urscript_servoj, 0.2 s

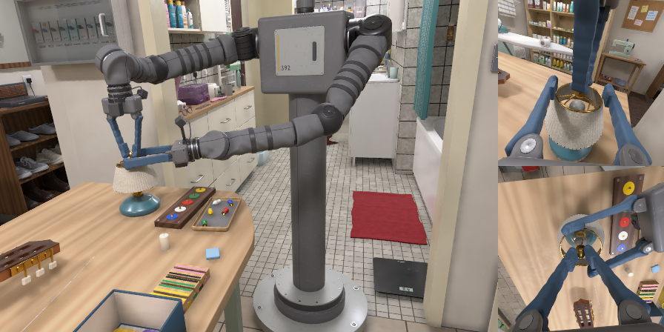R joints 74 44 -67 75 -146 122 153, 623 -346 178, 0 0 -100, -22 97 0, 14. L joints 48 -10 -70 55 12 1 -151, 621 -341 162, 50 -86 -6, -87 -50 0, 91. Camera 1359 396 453, -85 -42 -32, -42 90 -6
servoj([1.2874, 0.7592, -1.1661, 1.3028, -2.5551, 2.1231, 2.6693]) # right
rq_move(227) # right
servoj([0.8378, -0.1772, -1.2195, 0.9641, 0.2113, 0.0131, -2.6425]) # left
rq_move(68) # left

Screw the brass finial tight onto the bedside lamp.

servoj([1.2969, 0.7587, -1.1819, 1.2986, -2.5401, 2.1116, 2.5898]) # right
rq_move(196) # right
servoj([0.8383, -0.1776, -1.2212, 0.9615, 0.2112, 0.0137, -2.6425]) # left
rq_move(73) # left
